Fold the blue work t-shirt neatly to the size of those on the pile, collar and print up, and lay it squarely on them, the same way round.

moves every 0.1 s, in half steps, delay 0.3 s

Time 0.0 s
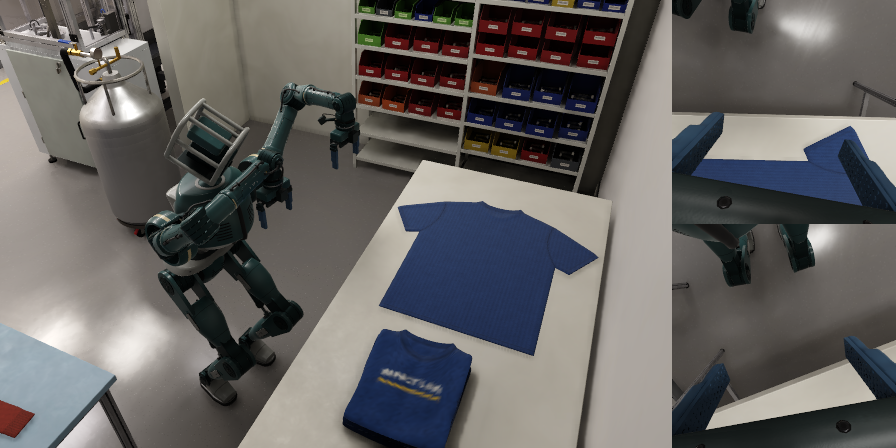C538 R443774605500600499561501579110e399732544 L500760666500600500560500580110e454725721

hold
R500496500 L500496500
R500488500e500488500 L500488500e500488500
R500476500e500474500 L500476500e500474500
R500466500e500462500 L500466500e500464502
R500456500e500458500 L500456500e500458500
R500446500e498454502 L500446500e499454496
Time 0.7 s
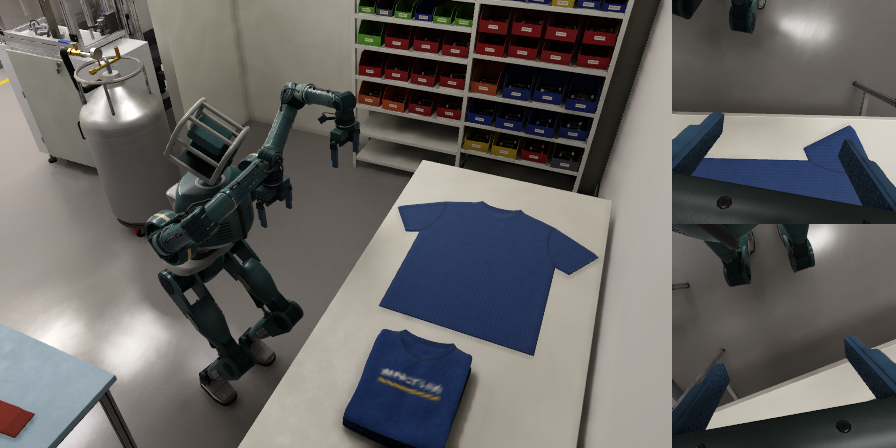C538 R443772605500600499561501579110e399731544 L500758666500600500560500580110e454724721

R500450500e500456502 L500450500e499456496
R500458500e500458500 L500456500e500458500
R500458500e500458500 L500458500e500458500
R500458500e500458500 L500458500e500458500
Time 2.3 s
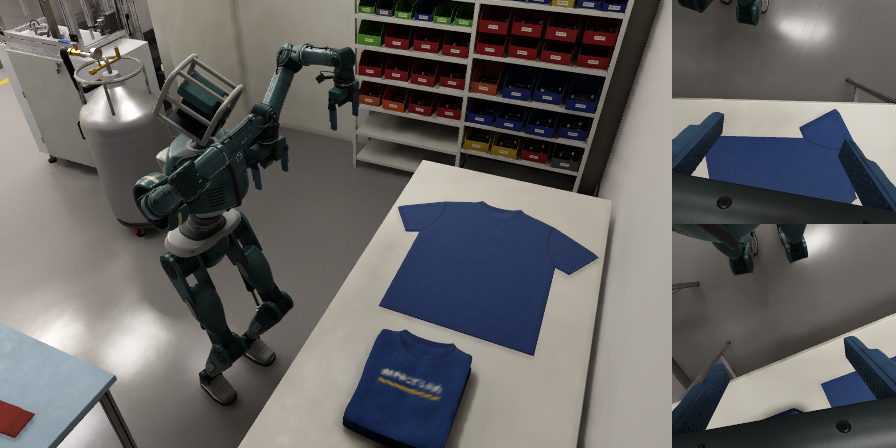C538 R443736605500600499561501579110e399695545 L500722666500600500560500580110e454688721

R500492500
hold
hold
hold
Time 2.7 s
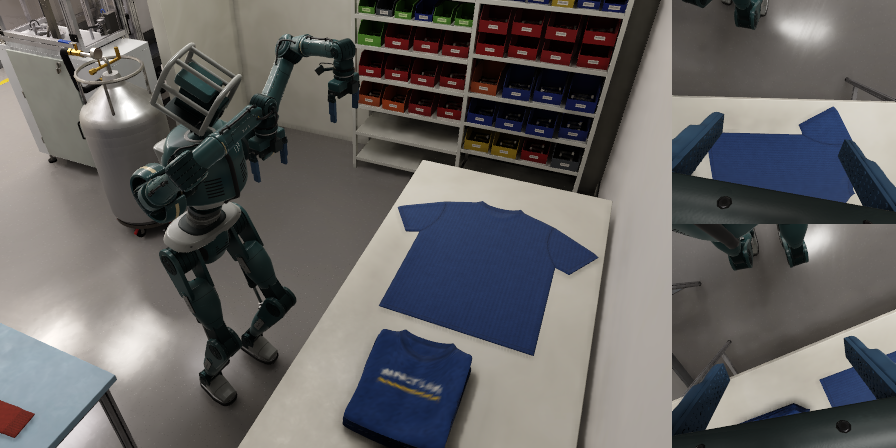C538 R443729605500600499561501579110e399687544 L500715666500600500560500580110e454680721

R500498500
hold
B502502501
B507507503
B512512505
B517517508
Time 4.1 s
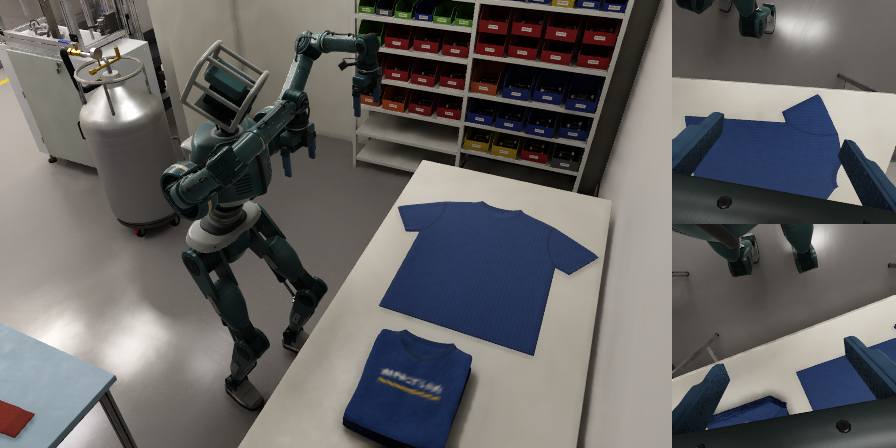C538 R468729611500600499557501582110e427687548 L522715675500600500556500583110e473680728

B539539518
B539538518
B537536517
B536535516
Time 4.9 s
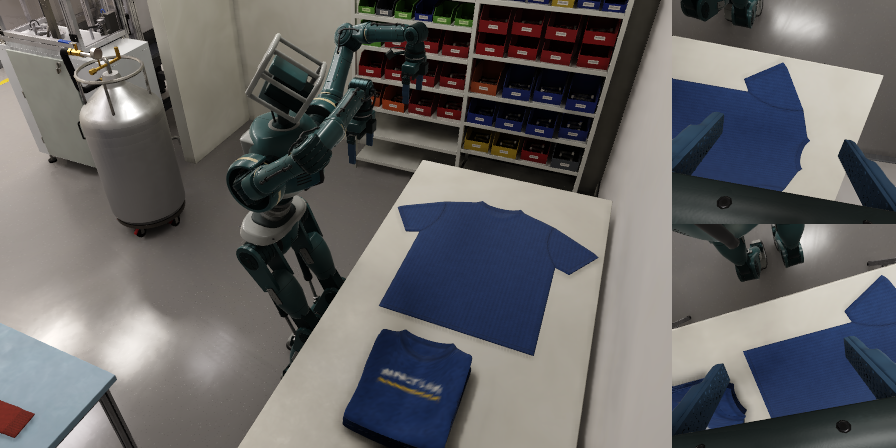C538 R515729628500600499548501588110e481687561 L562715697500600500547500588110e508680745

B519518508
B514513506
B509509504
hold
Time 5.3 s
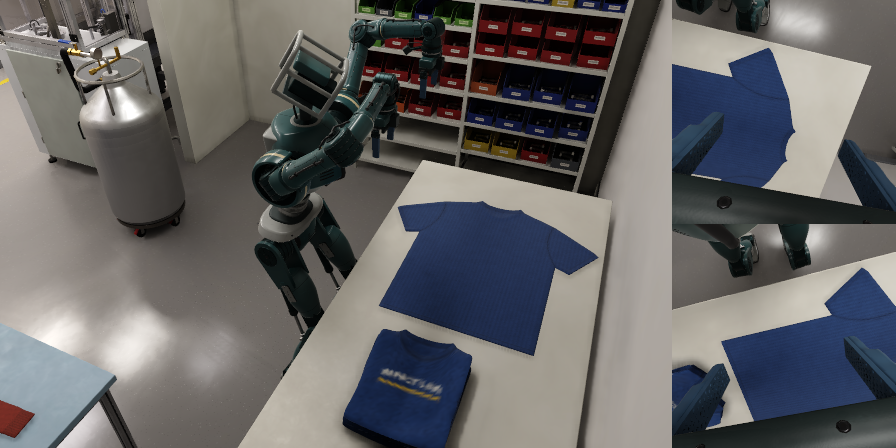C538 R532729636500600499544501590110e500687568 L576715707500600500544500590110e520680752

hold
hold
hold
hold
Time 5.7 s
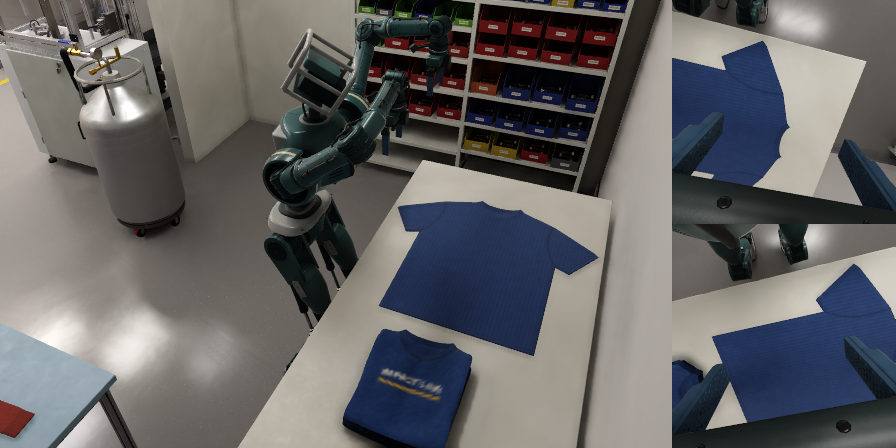C538 R538729638500600499543501590110e507687570 L581715710500600500543500590110e524680755

hold
L500502502
L504512509500498502500
L508526521503494504500
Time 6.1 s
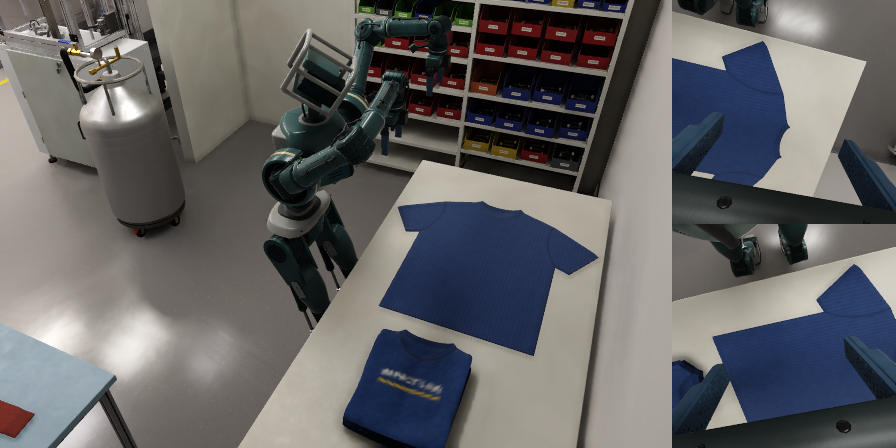C538 R537729638500600499543501590110e506687570 L581715709500600500543500590110e524680754

L511542532503490504500e513528524
L512558540505488505500e517540533
L514576548506486507500e522550536
L514592550508486509500e525558540
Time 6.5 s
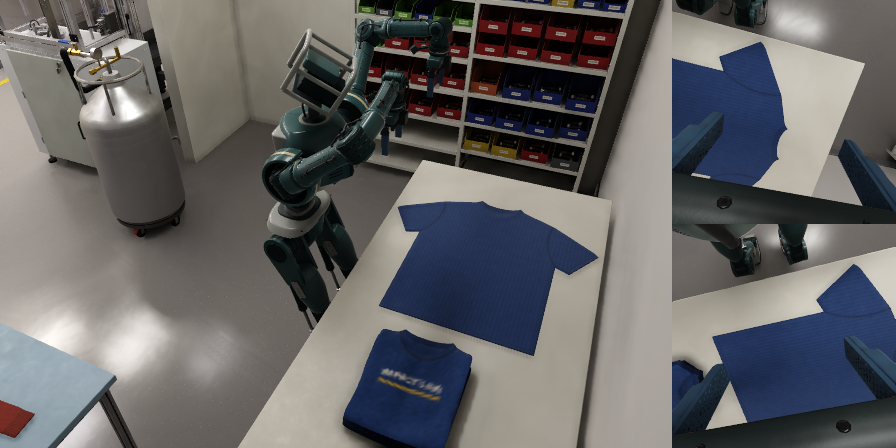C538 R537729638500600499543501590110e507687570 L582717712499600501541500591110e525681756

L512606547508486509500e527570541
L507620542510488508500e528580539
L501630533510492508500e530590537
L494636520510494508500e529598533
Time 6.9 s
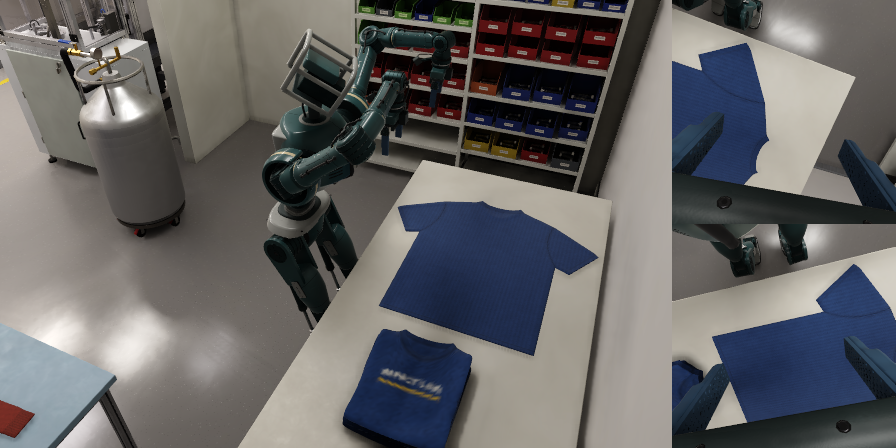C538 R537729638500600499543501590110e507687570 L584730720495600504533498594110e529691763

L488638502509498506500e532604524
L481638486507502505500e530610516
L475632468504504501500e526612509
L471624451502508498500
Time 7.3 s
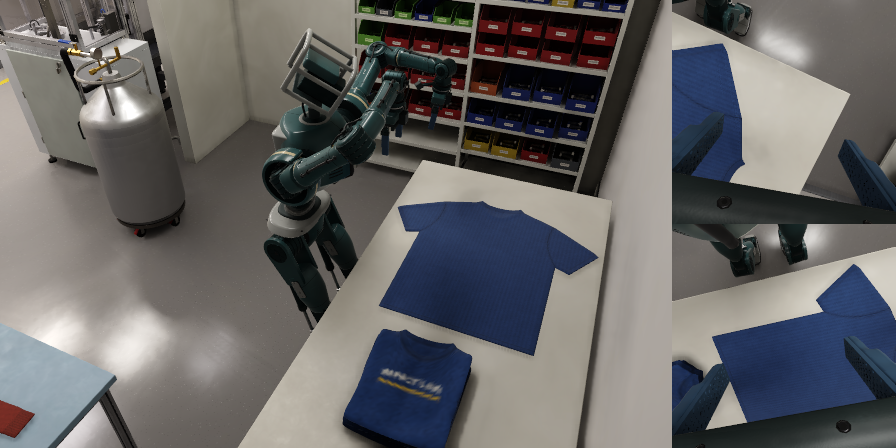C538 R537729638500600499543501590110e507687570 L585757728487599510526494596110e535710771

L468612435499510496500
L464598426497510495500e523608481
L463582420492512491500
L463564418490512490500
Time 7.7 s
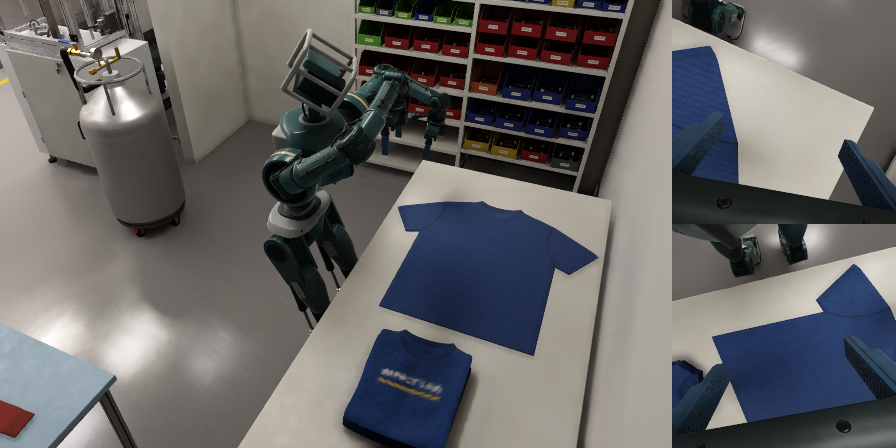C538 R537729638500600499543501590110e507687570 L580789722486598515528490595110e542734773

L461552418488512490500
L466540423486510491500
L470526433486508493500
L474518444489506494500
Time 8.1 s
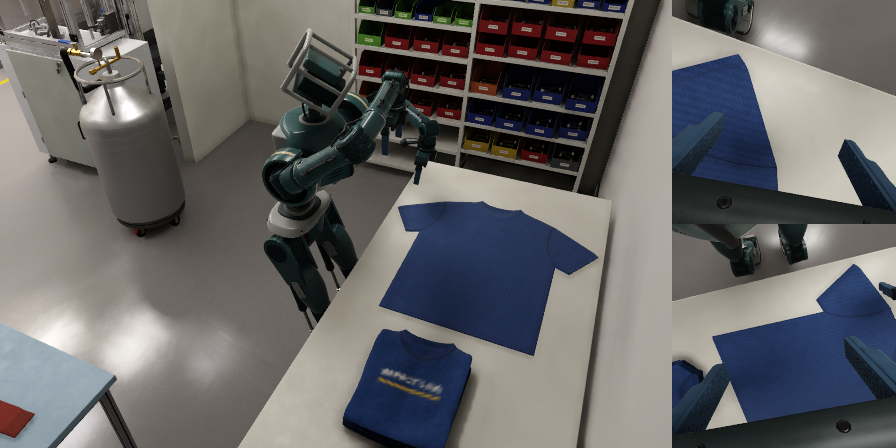C538 R537729638500600499543501590110e507687570 L573806708491599512535492593110e546755768

L479510457491504496500
L488506474493502497500
L496502489498502498500
hold
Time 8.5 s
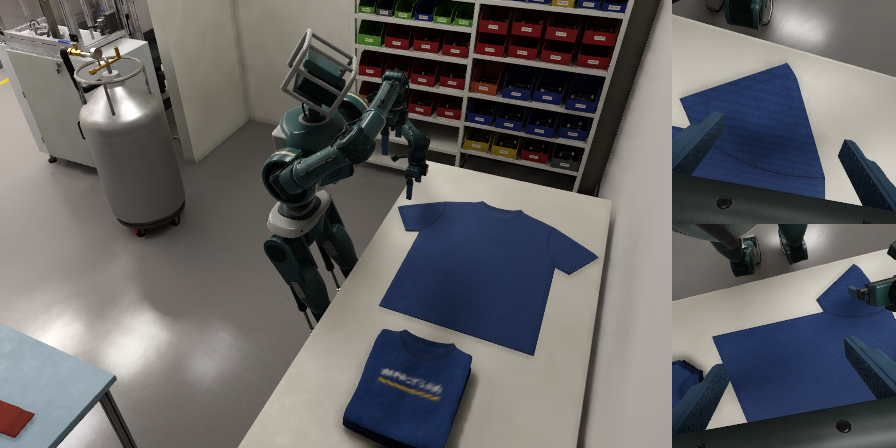C538 R537729638500600499543501590110e507687570 L566813692498600503541498591110e547768761

hold
R500500498500500500496 L500500500500500500496
R499506486
R498512470500500500492 L500500500500500500491
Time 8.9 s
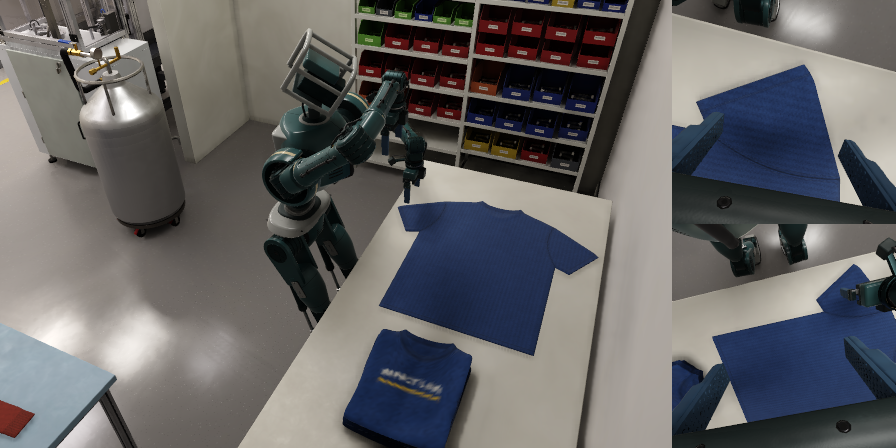C538 R537729638500600499543501590110e507687570 L564814687500600500543500590110e548771760

R495518456
R493522446500500500493 L500500500500500500494
R493524438
R494526432500500500492 L500500500500500500492
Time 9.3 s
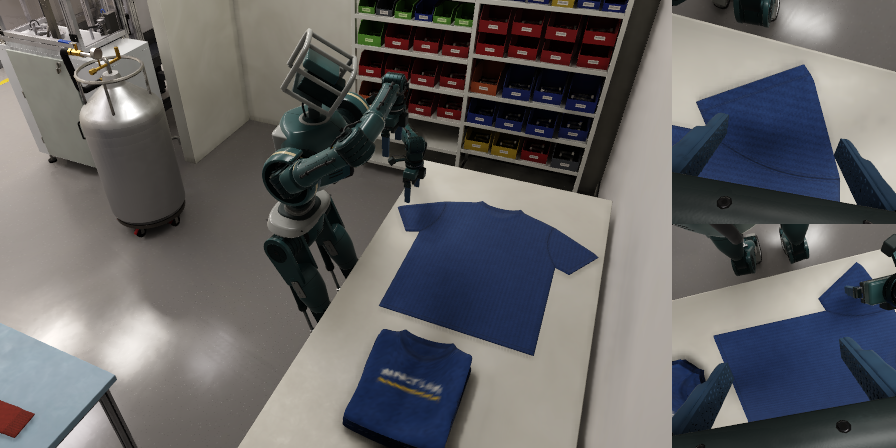C538 R537730635500600499543501590101e506688567 L564814687500600500543500590101e548771760

R493530426
R492532420500500502492 L500500500500500500491
R491534418e455532442
R492536414500500500491 L500500500500500500491
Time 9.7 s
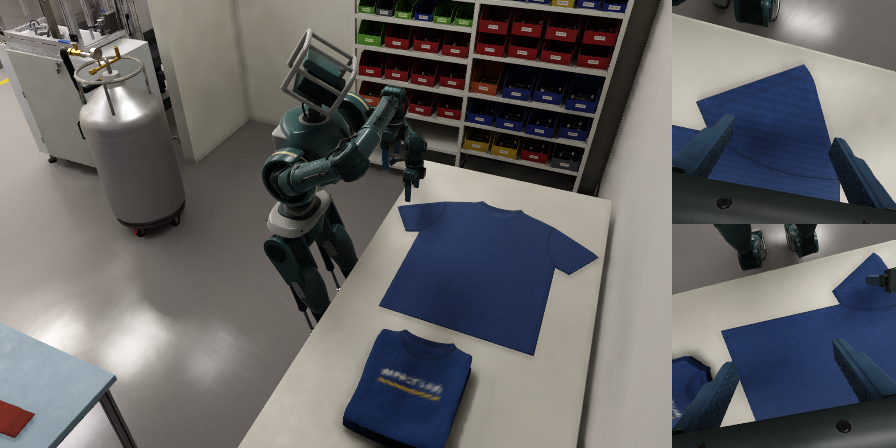C538 R536735622501600499543500590086e501693556 L564814687500600500543500590086e548770760

R492534412
R490534412500500500492 L498500500500500500492
R491532416
R491532418498500500493 L500500500500500500493
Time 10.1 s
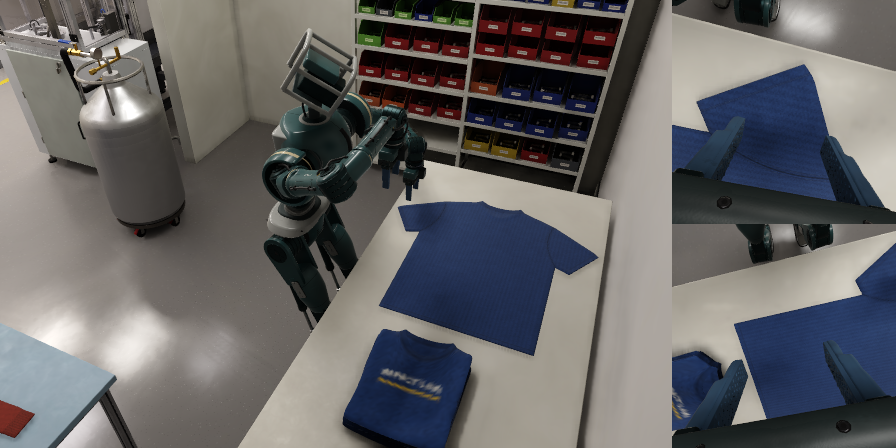C538 R534742605500600500543500590069e492701543 L564814687500600500543500590069e547770760

R492532424
R493528428500500500495 L500500500500500500495
R493526436 L500500500
R495522444500500500496e463516487 L500500500500500500496
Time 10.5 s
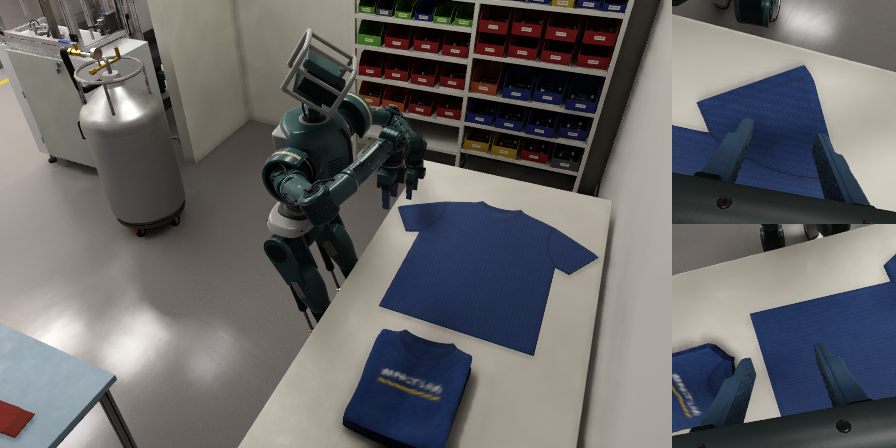C538 R533749586500600500543500590054e480710533 L564814687500600500543500590054e547770760

R497518454
R497512464
R498508478
hold
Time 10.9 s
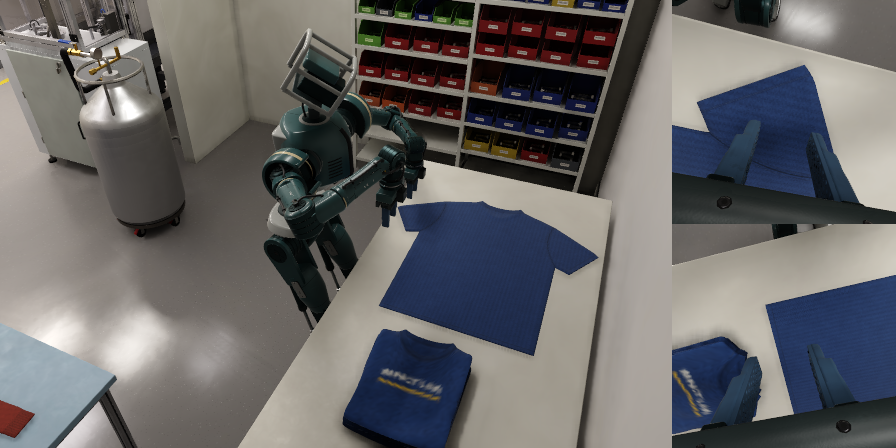C538 R531755572500600501543499590045e471716528 L564814687500600500543500590045e547770760

R500500500
hold
hold
hold
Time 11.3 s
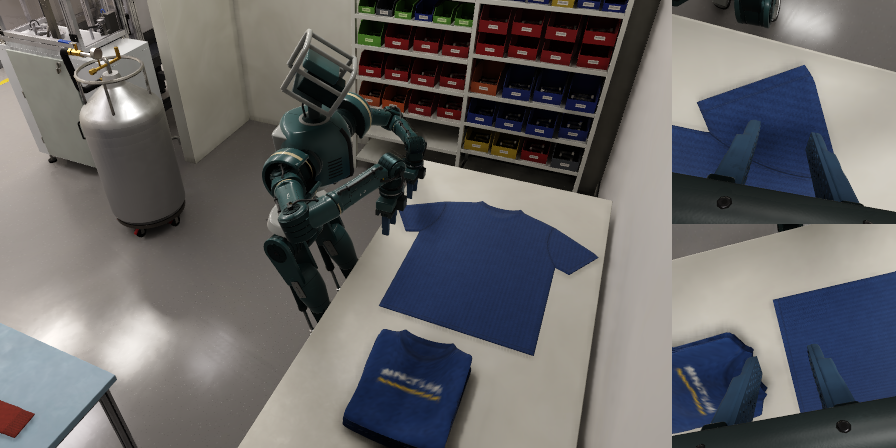C538 R531757567500600501543499590045e468718527 L564814687500600500543500590045e547770760

R500514502 L500504500
R500530502 L498506500
R500542502 L498510500
R500548502 L496510501
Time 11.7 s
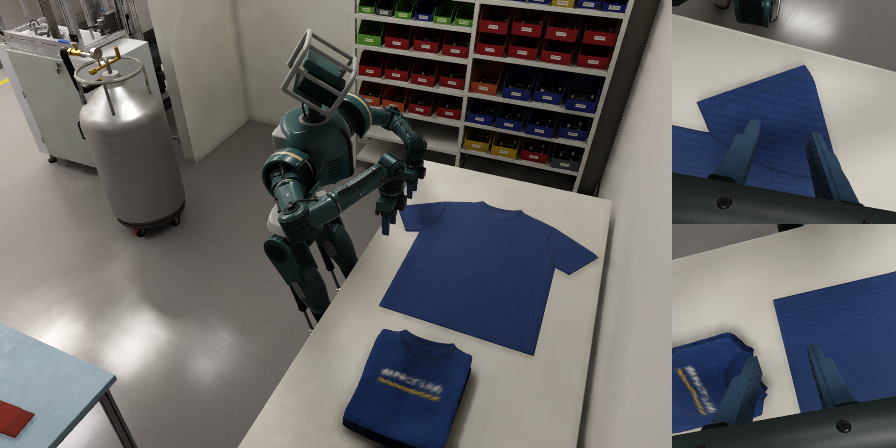C538 R531757567500600500543500590045e468718527 L564814687500600500543500590045e547770760

R500554502 L496512501
R500562502 L496514503
R501568504 L496516503
R501574504 L496518501
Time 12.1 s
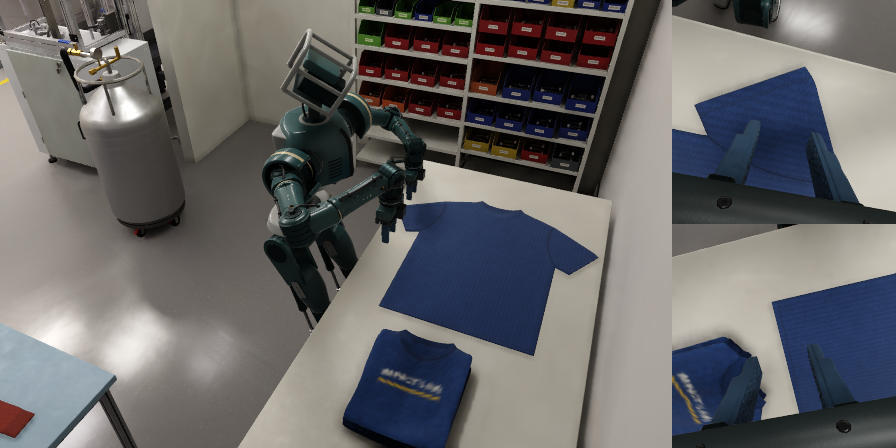C538 R531767568500600500543500590045e468721526 L563816687500600500543500590045e547771760

R500578502498500500500e506520499 L496518501
R500580502 L494518501
R501582504 L495518503
R499584504500500500503 L496518501500500500503
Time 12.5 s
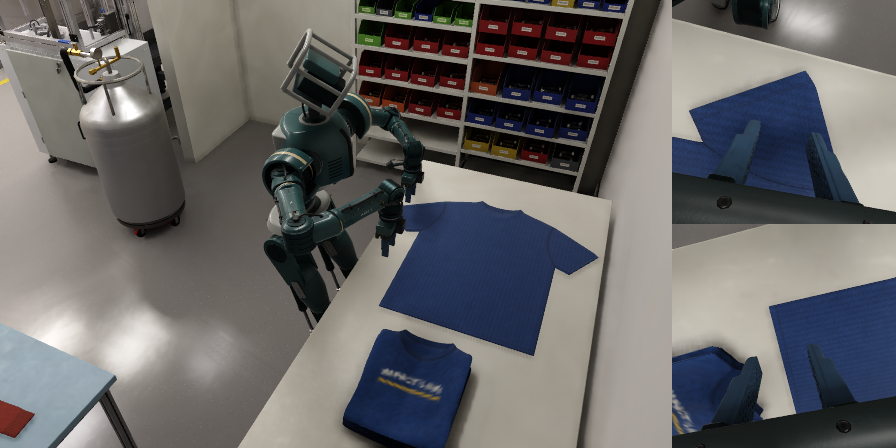C538 R531779568500600500543500590045e468727526 L563820687500600500543500590045e546771761

R501582504 L496520501
R501582504 L494520501
R500578502 L496518503
R498574502e513522503 L496516501
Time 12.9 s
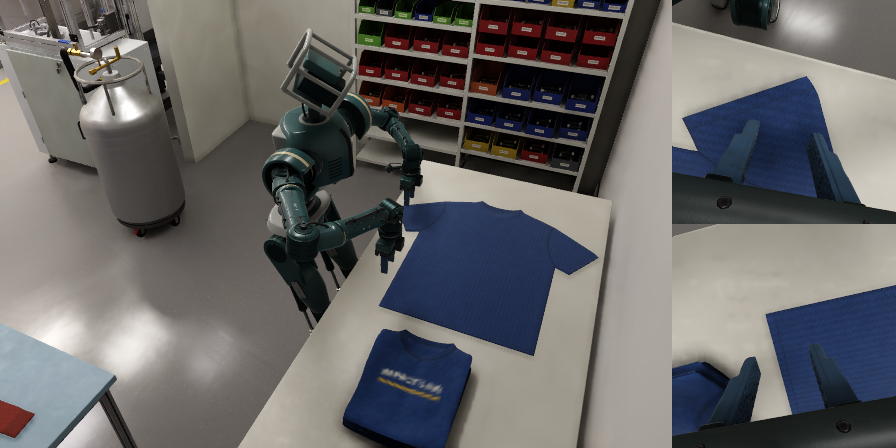C538 R531797569500600500543500590048e470733525 L562823688500600500543500590047e544772761

R501570504 L496516501
R501564504 L496514501
R500558502 L496512501
R500550500 L496512501
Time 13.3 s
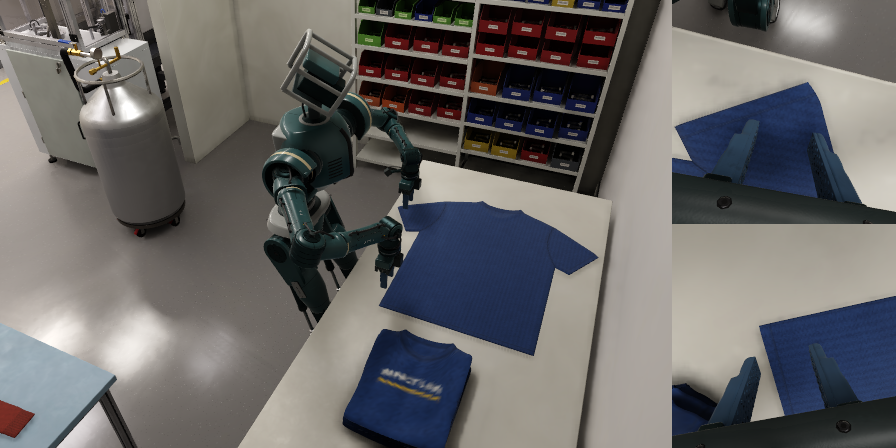C538 R531816570500600500543500590048e473739526 L561828688500600500543500590048e543773762

R500542500 L498510500
R500534502 L498508500
R500520502
hold
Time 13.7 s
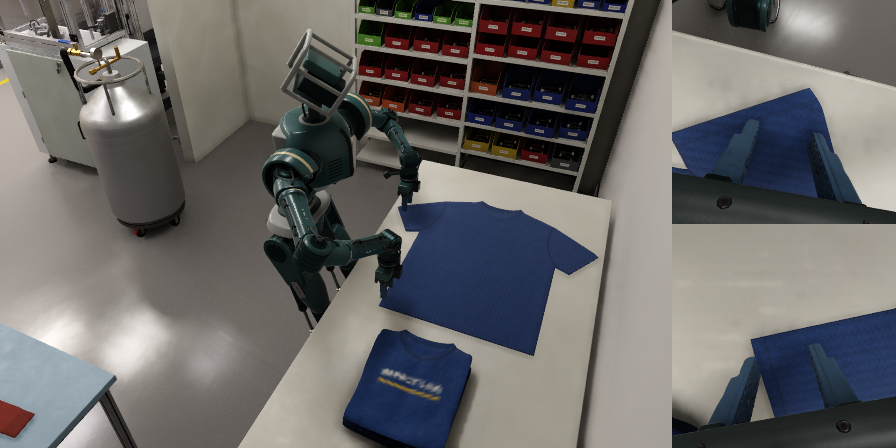C538 R532828570500600500543500590048e475744527 L560831688500600500543500590048e542773762

hold
hold
hold
R500504500 L500504502
R500508502 L500508500
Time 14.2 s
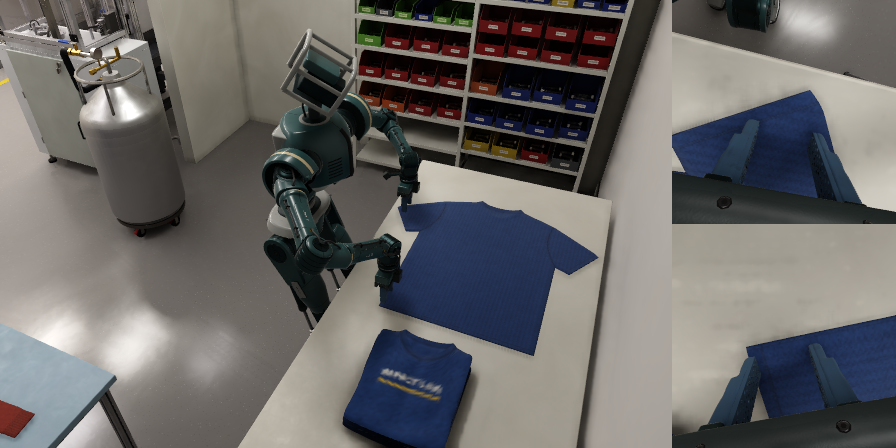C538 R532832571500600500543500590048e476747528 L560831688500600500543500590048e542774762

R500512502 L498514500
R500514502 L498516500
R500516502 L498516500
R503518504 L498516500
R502514502 L498514500
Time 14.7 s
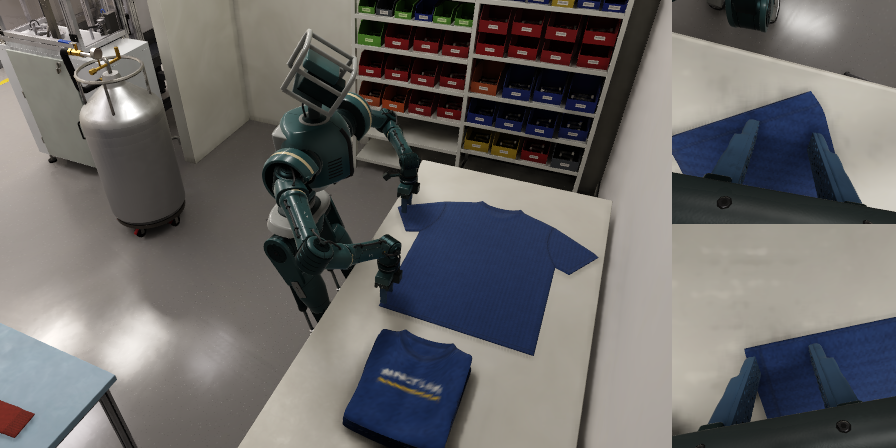C538 R532833571500600500543500591048e477747528 L559833688500600500543500590048e542774762

R500510502 L500510500
L500506498
hold
hold
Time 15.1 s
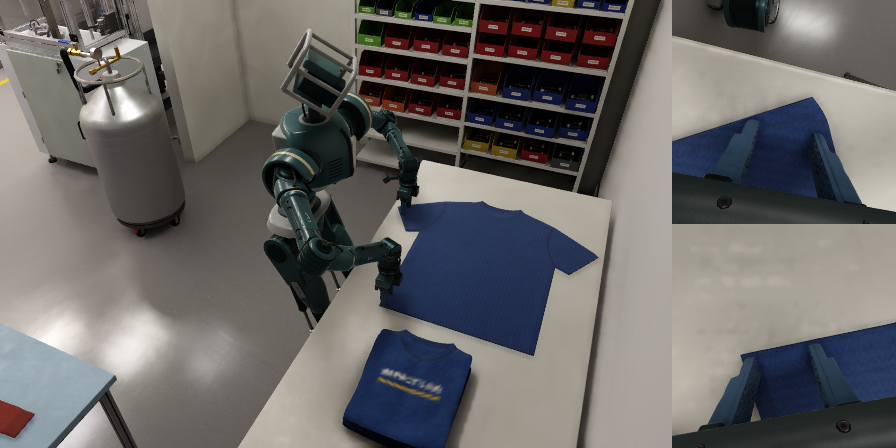C538 R532836571500600500543500590048e478749528 L559836689500600500543500590048e541775761

R500508502500500502494 L500504500500500500494
R501508504500500502490 L502504500500500500490
R501508506500500500490 L502504500500500502490
R501508506502500500492 L504504499500498502492
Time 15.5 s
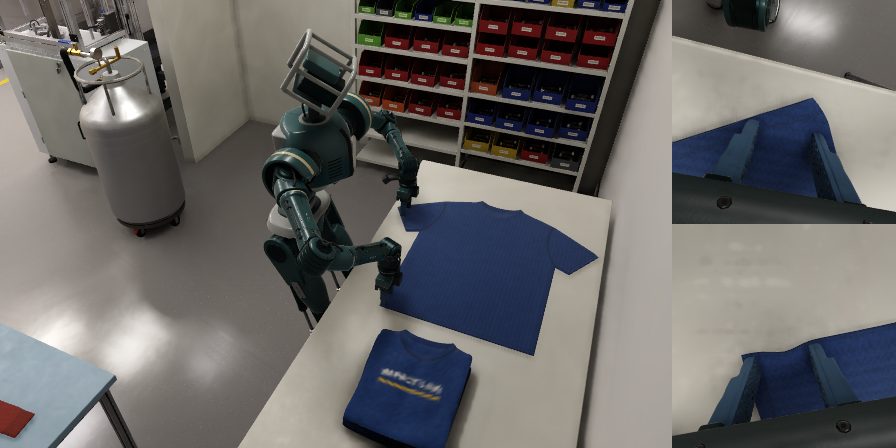C538 R532836571500600500543500590048e478749528 L559837688500600500543500590048e541775761

hold
R499506504500500502493 L502504500500500500494
R499506506 L504504499
R501506506500500502494 L504504501500500500493
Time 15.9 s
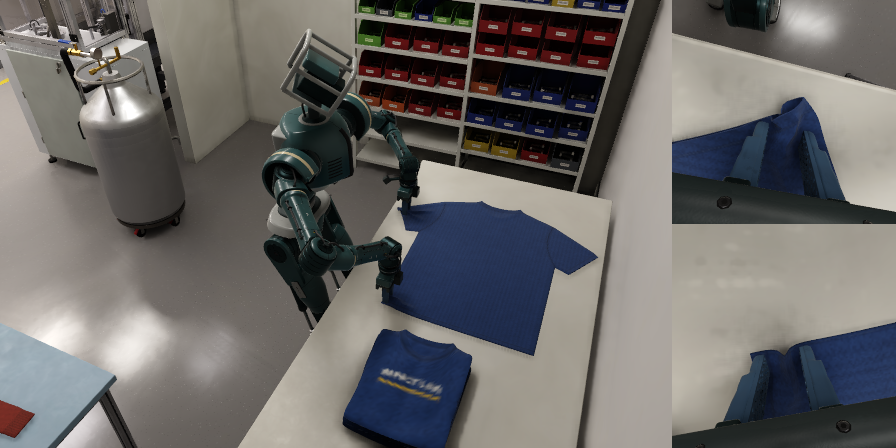C538 R533836572501600500542500591031e479750529 L559837688500600500543500590030e541776761

R502506508
R501506506502500500494 L502504500502500500494
R501506506 L504504499
R499506506500500502495 L504504499500500500496
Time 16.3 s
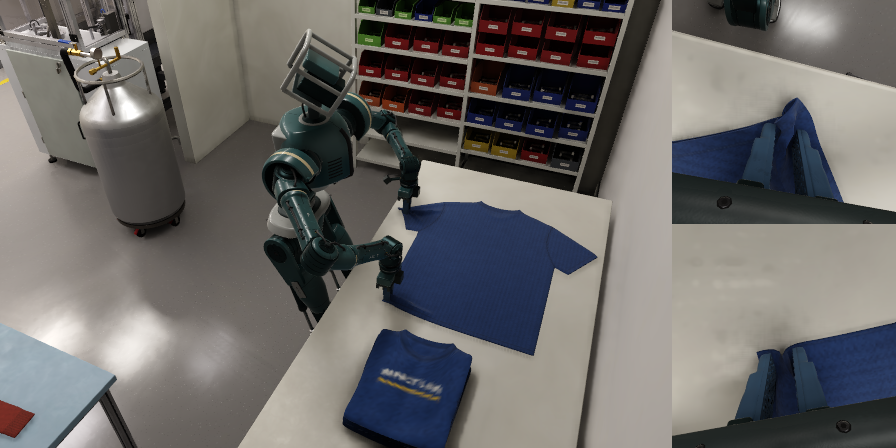C538 R533836573500600499542500591018e480750529 L560837688500600499543501591018e541776761

R502506508500500502500
R501506506 L502504502500500500495
R501506506 L504504501
R501506506
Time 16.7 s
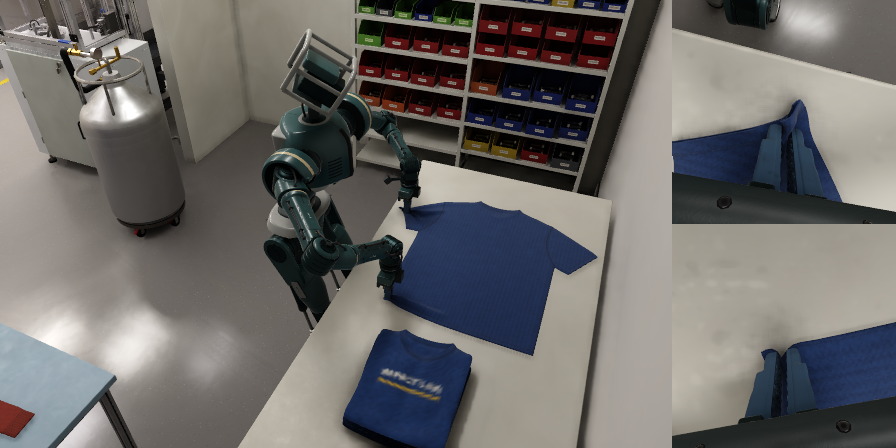C538 R534836575500600499542500591007e481750529 L560837688500600500543500590007e541776761

hold
hold
R498506502
hold
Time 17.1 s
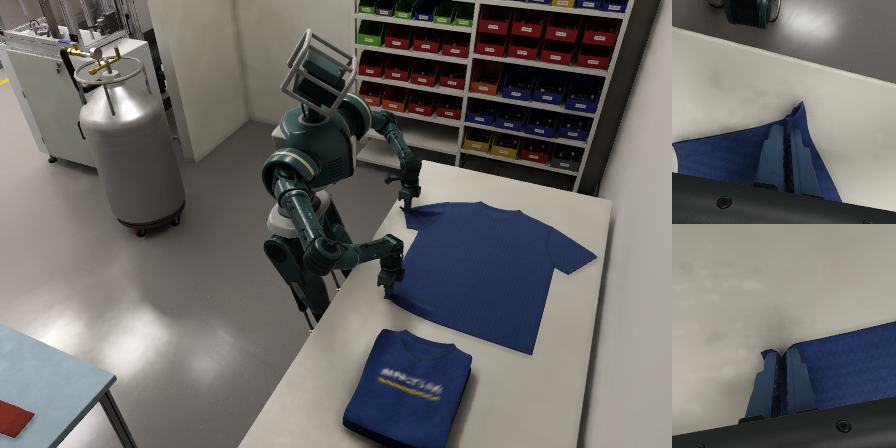C538 R534836575500600500542500591007e482750530 L561837688500600500543500590004e541776761

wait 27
R498502502 L502494502
R498496502 L502482502
R500490500e500490498 L504474499
R502486500e502484498 L504470497
R504484499500500500495e500490498 L505468497
R504482499e500490498 L507466496
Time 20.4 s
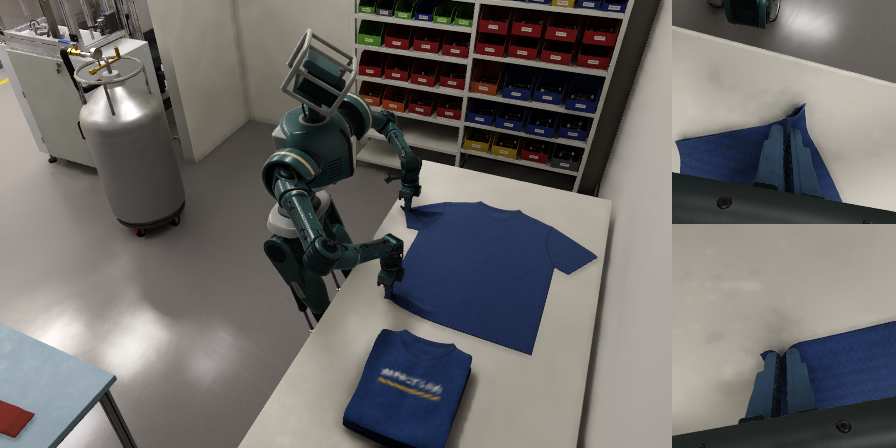C538 R534836576500600500542500591007e482750530 L561835688500600500543500591004e542775761

R505482497 L511464496
R507480496 L513462495
R509480494 L517460492
R509480494 L520458490
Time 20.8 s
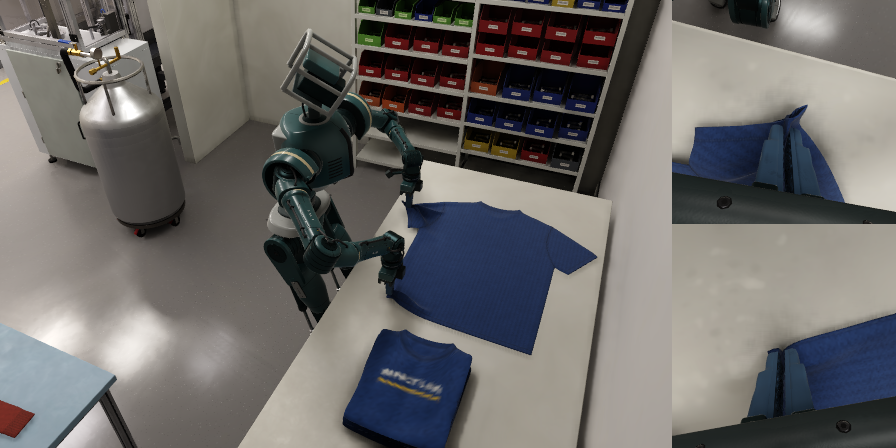C538 R535833576500600500542500591005e482748530 L562829688500600500543500590004e544774761

R513478493 L526458488
R517478492 L530460488
R519478492 L534460485e530492477
R518480490 L537460482500500498500e538478478
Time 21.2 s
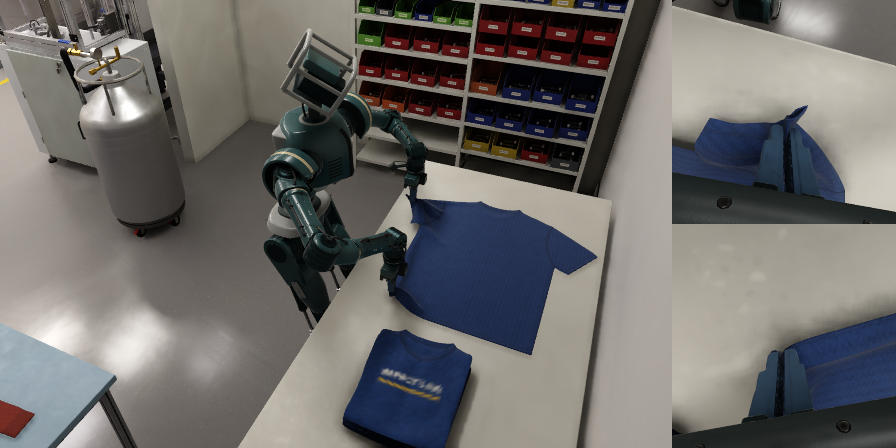C538 R536829575500600500543500591004e482746529 L565821686500600500542500591004e547773758

R520480490 L543460481e541470481
R522480489502500502500 L547462480500500498500e541466479
R524480489 L550464477500500498500e538470476
R526484487 L552466475497500496500e535476470
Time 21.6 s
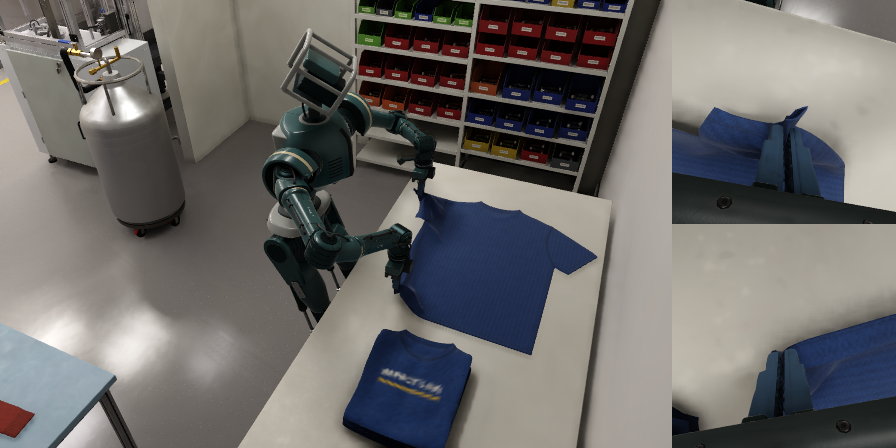C538 R540823573500600500543500591004e483744529 L573811682500600500543500590004e553771754

R527486484 L554470475497500496500e531480473
R530486486500500502500 L558474474497500495500e528486470
R532486485 L559478471497500495500
R530490486500500502500 L560482473499500494500
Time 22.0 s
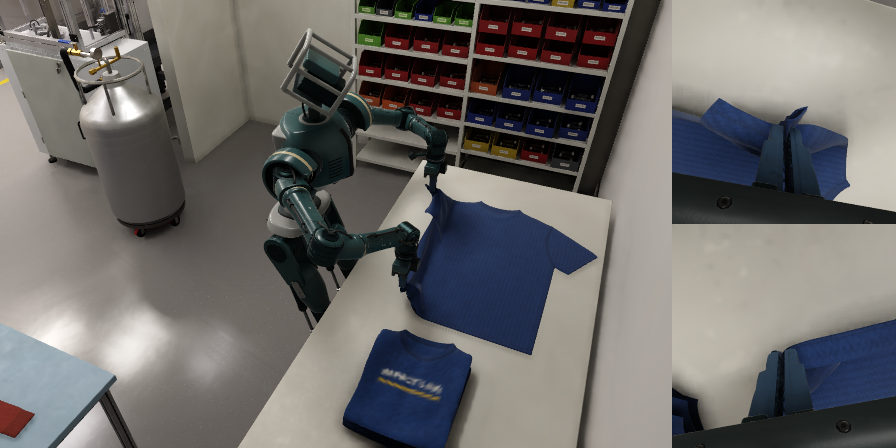C538 R545819570499600501543500590004e485742530 L583803678502600499542500591004e562765749

R529492484500500502500 L562486473498500492500
R529494484501500504500 L561490471496500493500
R529496484 L559494471496500493500
R528498486503500504500 L556496474496500493500
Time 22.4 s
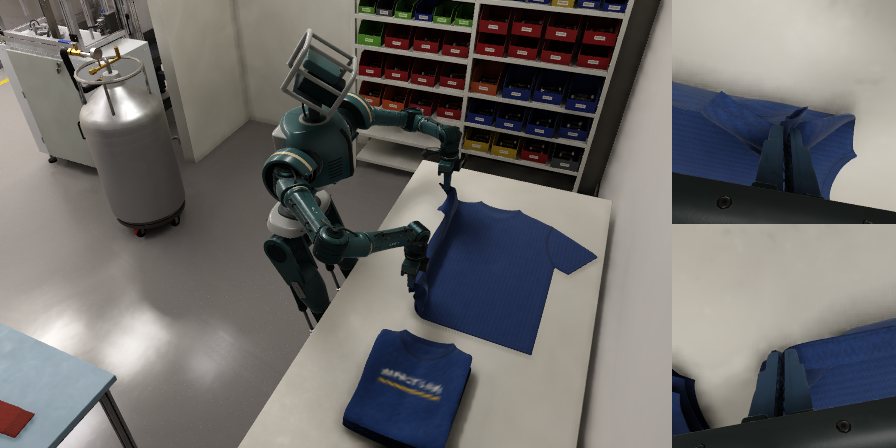C538 R552817567498600501543500590004e488741531 L596798672505600497542500591004e567763741

R526500487 L554500477496500493500
R526502487500500502500 L552504477496500493500
R524502487500500502500 L549506478496500491500
R522502489501500504500 L545506479496500491500
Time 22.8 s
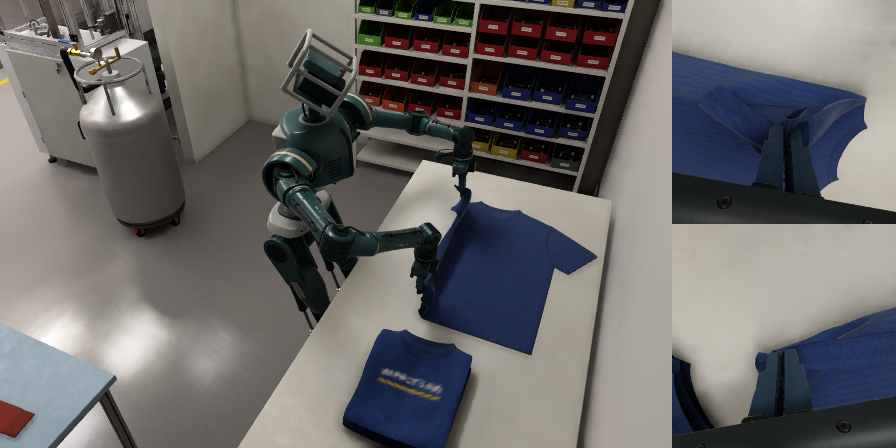C538 R558815564495600502543500590004e493741534 L608796666510599495542500591004e571763734

R520504490 L543508481496500493500
R519506492500500502500 L539510482497500495500
R516506490502500502500 L536512484499500494500
R514506491 L532512485498500492500
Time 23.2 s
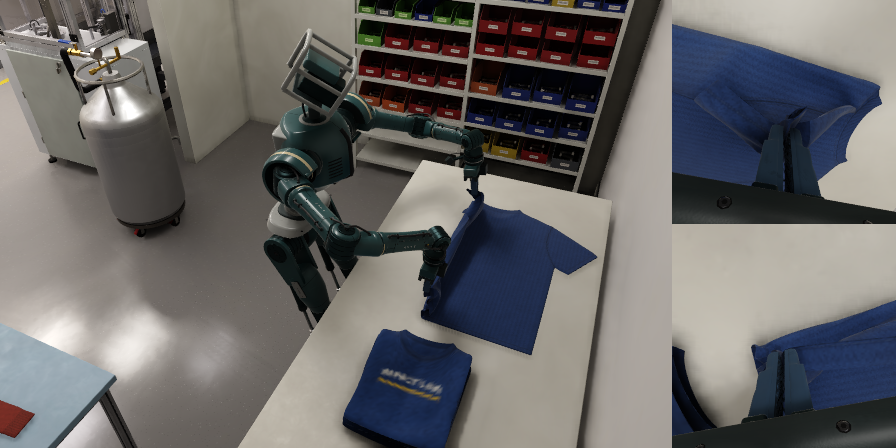C538 R563816561493600503543500590004e497743536 L619797661515599493543500591004e573763728

R514506491500500502500 L528512488497500495500
R513504493 L522510489497500495500
L513506493
hold
